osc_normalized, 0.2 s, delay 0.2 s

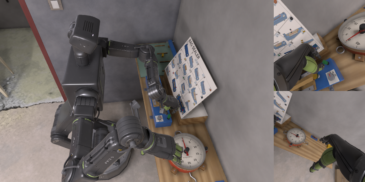R 343 -479 428, 0 0 -100, 100 0 0, 96, tips 15 -12 123, 21 106 124, 4 106 125, -13 107 122, -28 104 102. L 481 -132 120, 0 0 -100, -100 -9 0, 11, tips 15 -29 124, 15 -65 125, 7 -44 74, -10 -40 66, -21 -39 59. Base. Camera 232 -730 1095, 5 62 -79, 100 -5 3

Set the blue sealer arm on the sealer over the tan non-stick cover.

[0.000, 0.000, 0.000, 0.000, 0.000, 0.000, -1.00, 0.000, 0.000, 0.000, 0.000, 0.000, 0.000, 0.000, 0.000, 0.000, 0.000, 0.000, 0.000, 0.000, 0.000, 0.000, 0.004, 0.025, 0.059, 0.000, 0.000, 0.000, 0.58, -0.001, 0.049, 0.000, 0.001, -0.050, 0.002, 0.000, 0.000, 0.000, 0.000, 0.000, 0.000, 0.000, 0.000, 0.000, 0.000, 0.000, 0.000]
